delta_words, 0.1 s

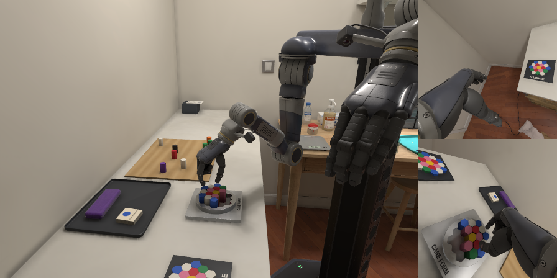R 1 437 801, -2 100 1, -93 -2 -36, 20, tips 15 22 124, 15 71 125, 7 43 73, -10 41 63, -22 40 59. L 214 169 373, 0 100 0, 79 0 62, 96, tips 15 12 123, 21 -106 124, 4 -106 125, -13 -107 122, -28 -104 102. Base. Camera 522, 0 34 94, 100 1 0

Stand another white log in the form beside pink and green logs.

R left 10 up 22 away 21 cw 2 close 1t500501500i500500500m500501501r500500502l501499501 L right 0 tipaway 0 B500500500
